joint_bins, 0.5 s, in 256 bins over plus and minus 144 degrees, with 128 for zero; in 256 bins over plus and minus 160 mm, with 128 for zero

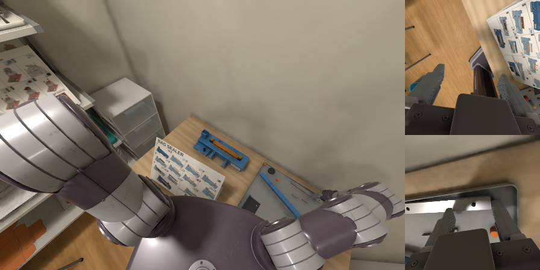R joints 57 76 19 52 17 33 -44, 356 -581 25, 14 8 -99, -45 -88 -13, 65. L joints 63 -16 26 121 0 49 -35, 172 410 391, 0 1 -100, 48 -88 -1, 94. Torso joints 799. Base. Camera 13 15 907, 59 14 -80, 22 -97 0

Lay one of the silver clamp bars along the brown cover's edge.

127 124 131 132 130 124 126 177 128 128 128 128 128 128 128 255 128 128 128 128
